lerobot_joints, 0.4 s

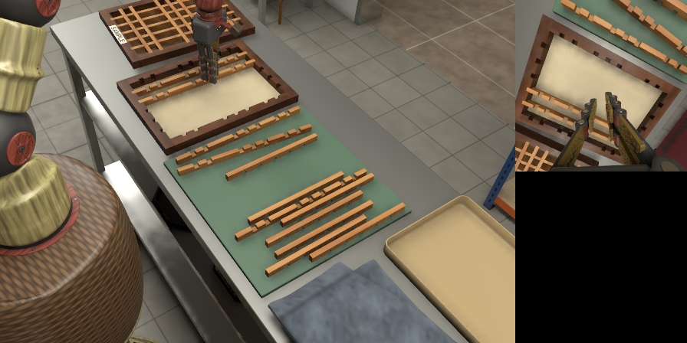R joints -13 38 29 71 2 42 -90, 676 180 118, 1 1 -100, -98 -21 -1, 18. Torso joints 368. Base. Camera -195 -665 1056, 53 41 -74, 64 -77 3
{"j1.pos": -13.3, "j2.pos": 38.1, "j3.pos": 29.2, "j4.pos": 70.7, "j5.pos": 2.1, "j6.pos": 41.6, "j7.pos": -90.1, "grip.pos": 14, "t1.pos": 367.5, "forward.pos": 0.0, "left.pos": 0.0, "turn_left.pos": 0.0}

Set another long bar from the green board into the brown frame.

{"j1.pos": -11.3, "j2.pos": 35.7, "j3.pos": 30.6, "j4.pos": 73.5, "j5.pos": 2.4, "j6.pos": 39.8, "j7.pos": -74.6, "grip.pos": 14, "t1.pos": 367.5, "forward.pos": 0.0, "left.pos": 0.0, "turn_left.pos": 0.0}
